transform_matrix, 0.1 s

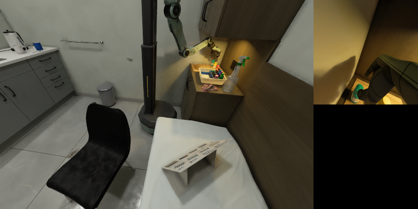R 666 409 955, 15 31 -94, 99 2 16, 29, tips 20 23 149, 20 90 150, 8 53 90, -13 49 80. Base. Camera 164 -1278 1375, -11 78 -62, 99 17 3
matrix: -0.068 0.986 0.151 0.666 0.951 0.019 0.307 0.409 0.300 0.164 -0.940 0.955; gripper: 0.029; thumb: 0.020 0.023 0.149; index: 0.020 0.090 0.150; middle: 0.008 0.053 0.090; ring: -0.013 0.049 0.080
base: 0.000 0.000 0.000

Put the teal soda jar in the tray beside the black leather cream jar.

matrix: -0.078 0.985 0.151 0.667 0.949 0.027 0.315 0.412 0.307 0.168 -0.937 0.934; index: 0.020 0.089 0.150
